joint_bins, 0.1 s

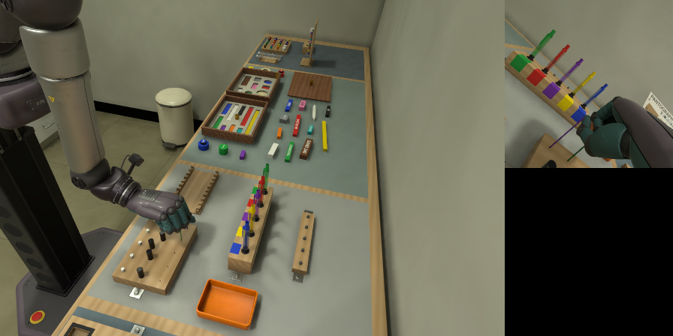R joints 25 70 0 117 -21 -74 -9, 521 -124 64, 49 -10 -86, 87 5 49, 0, tips 35 65 102, 19 43 64, 6 40 64, -10 37 58, -22 38 55. Torso joints 823. Base. Camera 752 -544 649, -16 75 -64, 97 25 5

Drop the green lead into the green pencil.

128 116 128 135 128 133 130 0 128 128 128 128 128 128 128 128 128 128 128 128 128 128 128 128 128 128 128
